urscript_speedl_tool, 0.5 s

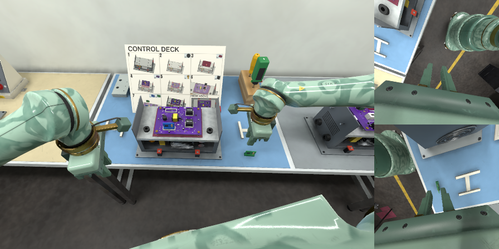R 223 520 322, 2 100 0, 7 0 100, 22. L -209 421 174, 0 100 -2, 23 -2 -97, 22. Base. Camera 643, 0 80 59, 100 0 0

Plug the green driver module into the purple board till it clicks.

speedl(in_tool([-0.059, -0.003, 0.109, -0.01, 0.01, 0.01]), a=5) # right
rq_move(204) # right
speedl(in_tool([0.000, 0.000, 0.000, 0.00, 0.00, 0.00]), a=5) # left
rq_move(205) # left
set_base([0.000, 0.000, 0.000])
